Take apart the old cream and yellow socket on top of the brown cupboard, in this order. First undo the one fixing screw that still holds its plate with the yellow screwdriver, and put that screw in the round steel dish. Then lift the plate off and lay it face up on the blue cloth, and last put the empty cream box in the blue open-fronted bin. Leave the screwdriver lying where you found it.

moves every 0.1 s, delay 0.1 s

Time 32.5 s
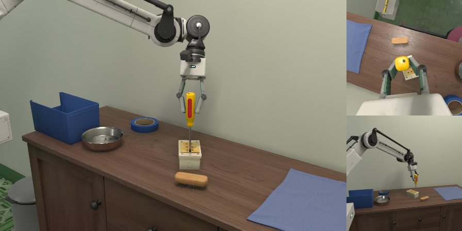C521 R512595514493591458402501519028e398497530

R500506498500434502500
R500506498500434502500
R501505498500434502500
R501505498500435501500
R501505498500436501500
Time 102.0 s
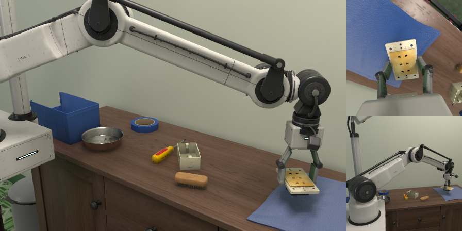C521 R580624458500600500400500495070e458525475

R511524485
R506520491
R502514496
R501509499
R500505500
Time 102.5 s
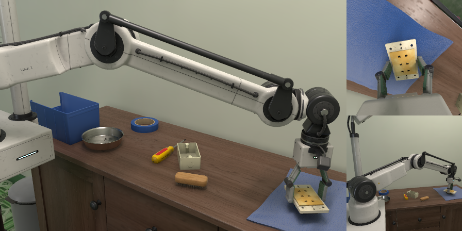C521 R583632452500600500400500495070e462537472

R500503500500500500519
hold
R500500500
hold
hold
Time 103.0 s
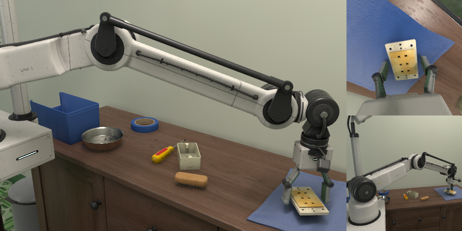C521 R583633452500600500400500495090e462538472

hold
R500493500
R499486501
R494477505
R487472512
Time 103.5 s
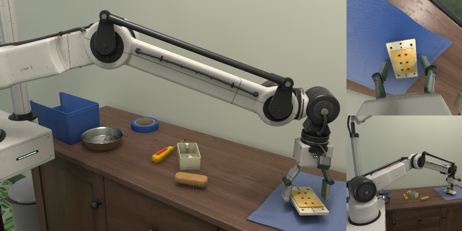C521 R583631452500600500400500495090e462537472

R475474524
R465480535
R456488544
R451492548500500501500
R448494550
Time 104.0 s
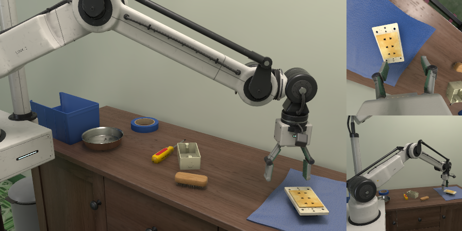C521 R571622465501600500400501495090e455517477

R447494551
R447495551
R448495551
R448495551
R448495551
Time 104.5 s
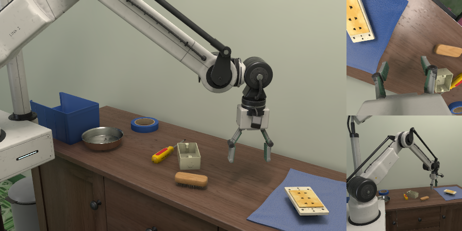C521 R550620486501600500400501495090e444497486

R447496551
R448498551
R448502551
R449506550
R451511548
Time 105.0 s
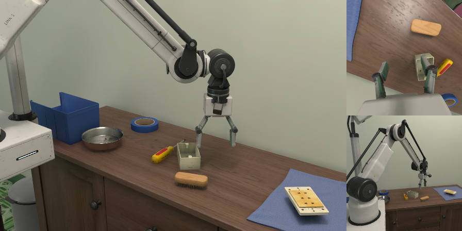C521 R531619505501600500400501495090e433484496

R454513545
R463512536
R473509526
R485505515
R493502507
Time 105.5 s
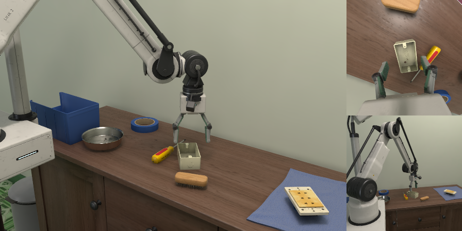C521 R513624523500600500400500495090e427480504

hold
hold
hold
R500504500
R500508500500499500500
R500514500
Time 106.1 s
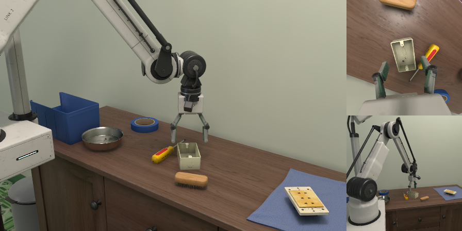C521 R512624524500600500400500495090e426480505

R499519500500499500496
R499521501500499500500
R500521501
R500517500
R500512500
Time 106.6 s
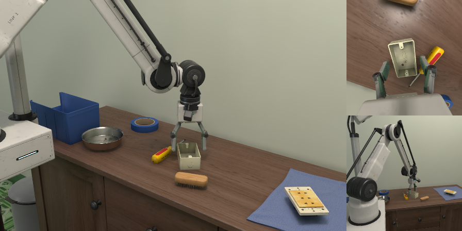C521 R512632524500600500400500494086e430484506

R500507500
hold
R500501500
hold
R500500500500500500460
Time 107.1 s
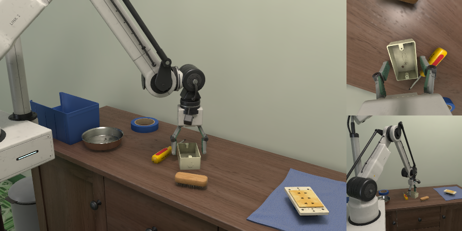C521 R512635524500600500400500494086e432486506

R500500500500500500460
R500500500500500500460
R500500500500500500460
R500500500500500500490
R500500500500500500490
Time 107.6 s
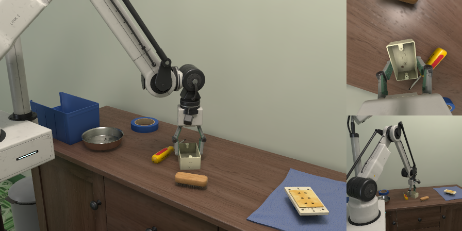C521 R512635524500600500400500494064e432486506

R500500500500500500490
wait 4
R500494500
R500486500
R500474498
R500463494
R500455484
R499451473
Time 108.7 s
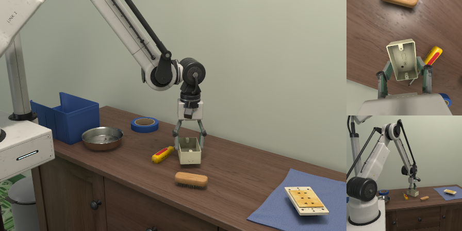C521 R512628524500600500400500494064e428482505

R498449462
R498449454
R498451451
R499455453
R499464462
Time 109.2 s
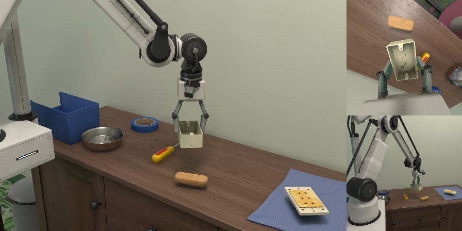C521 R511607509500600500400500494064e415471496

R499473472
R499485484
R500493492
hold
hold
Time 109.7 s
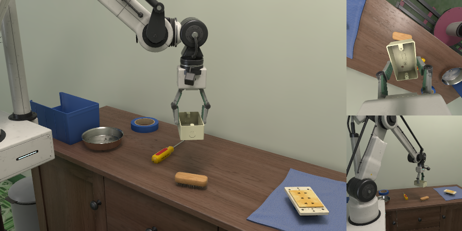C521 R511596498500600500400500494064e408466492

hold
B499500500
B496500500
B489500500
B481500500
B473500500
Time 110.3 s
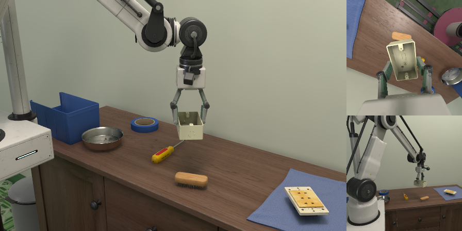C521 R509596499500600500400500494064e407466493

B466500500
B459499500
B453499500
B447500500
B442500500
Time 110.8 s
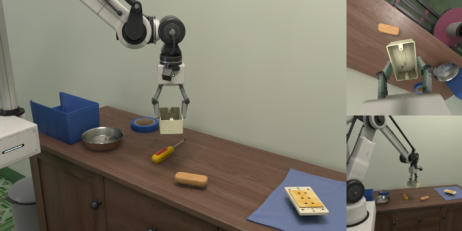C521 R494596510500600500400500494064e392466504

B437500500
B433500500
B430499500
B427499500
B426500500
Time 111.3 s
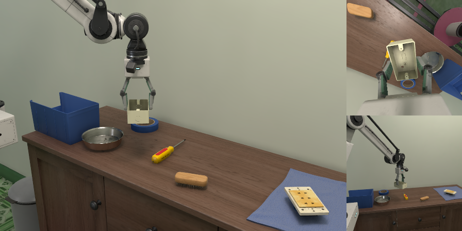C521 R468596530500600500400500494064e365466524

B425500501
B426500501
B427500500
B429499500
B431499500
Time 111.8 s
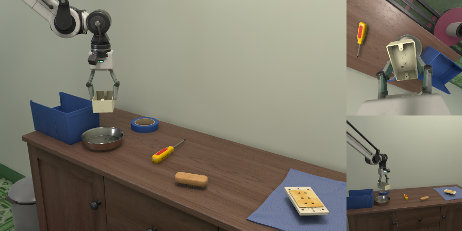C521 R437596554500600500400500494064e334466548

B435500500
B439500500
B445500500
B450500500
B456500500
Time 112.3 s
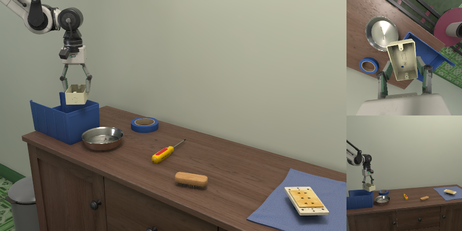C521 R412596572500600500400500494064e308466568

B463500500
B470500500
B478500500
B485500500
hold
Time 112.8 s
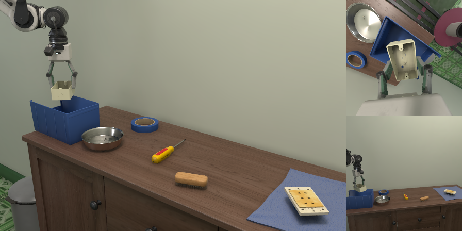C521 R395596585500600500400500494064e293466579

hold
hold
hold
hold
hold
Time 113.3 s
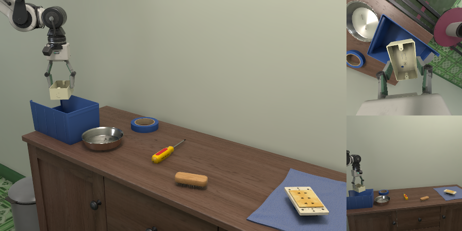C521 R394596586500600500400500494064e292466580

R500500500500504500500
R500501500500509500500
R501502500500517500500
R501503500500525500500
R501504500500532500500
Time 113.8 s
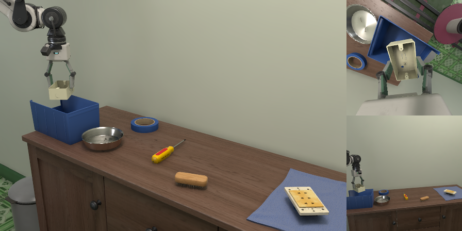C521 R394597586500600500400500502064e292466580

R501504500500535500500
R501504500500535500500
R502504500500533500500
R501503500500527500500
R501502500500520500500
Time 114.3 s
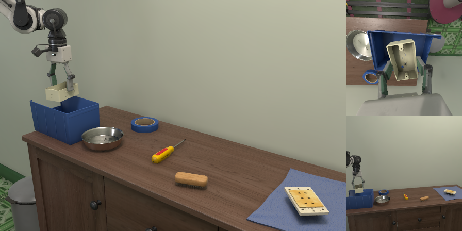C521 R395598586500600500412500547064e293467580

hold
hold
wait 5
R501499500
R501499500500501500500
hold
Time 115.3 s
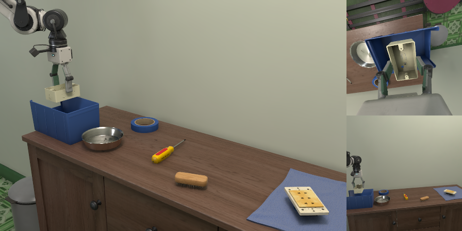C521 R395599586500600500422500562064e294467580

R500500500
hold
hold
R500504500
R500509500
R500519500500499500500
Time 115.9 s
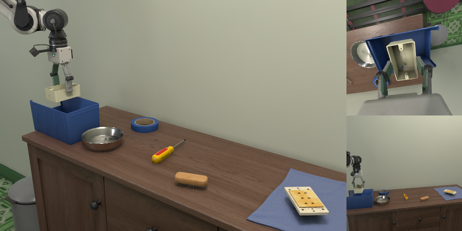C521 R395599586500600500422500563064e294467580

R500529500
R500540500
R500547500
R500550500
R500550500
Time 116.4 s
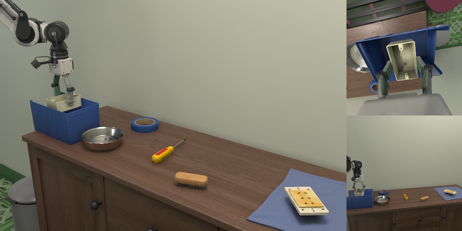C521 R395611586500600500422500562064e302472580

R500545500
R500539500
R499529500
R500522500
R500514500
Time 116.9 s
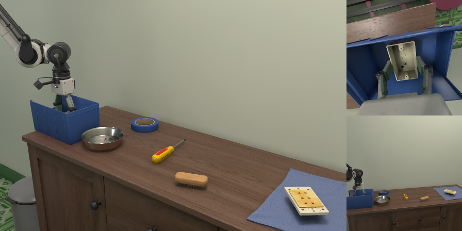C521 R395629586500600500422500562064e313481581

R500509500
hold
R500502500500500500517
hold
hold
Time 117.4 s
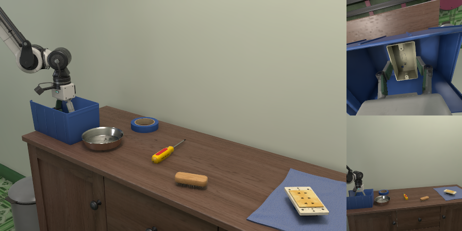C521 R395633586500600500422500562066e315484581

hold
hold
hold
R500495500
R500488500
R500475500
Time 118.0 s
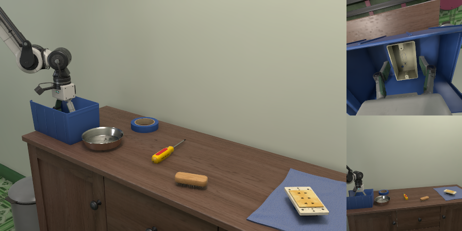C521 R395633586500600500422500562082e315484581

R500463500
R499449500
R499440500500500500509
R499433500
R500431500500500499528
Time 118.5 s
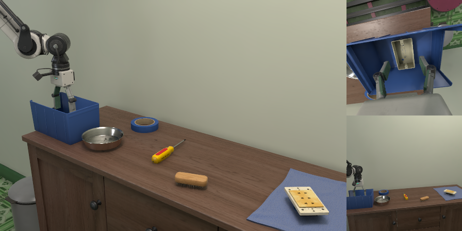C521 R395617586499600500422500562083e305475581

R500431500
R500435500500500500522
R500447500500500500500
R500462500
R500479500
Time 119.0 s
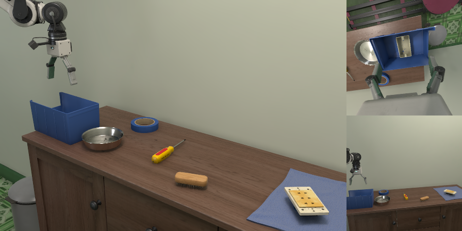C521 R395590586500600500422500562120e289465580

R500490500
hold
hold
hold
hold
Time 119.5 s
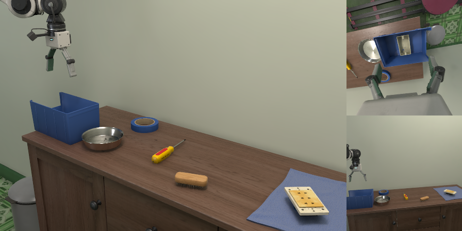C521 R395585586500600500422500562120e286463580

hold
hold
hold
hold
hold
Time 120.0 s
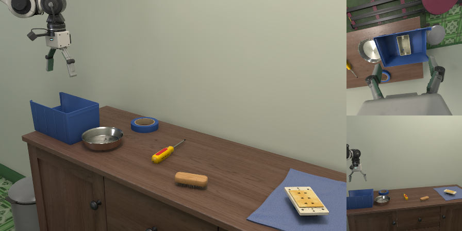C521 R395585586500600500422500562120e286463580

hold
hold
hold
hold
hold
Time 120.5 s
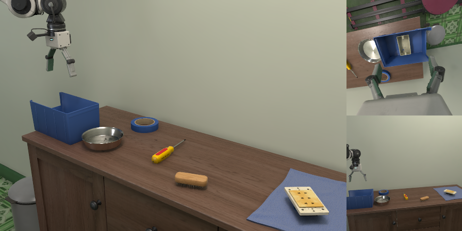C521 R395585586500600500422500562120e286463580

done
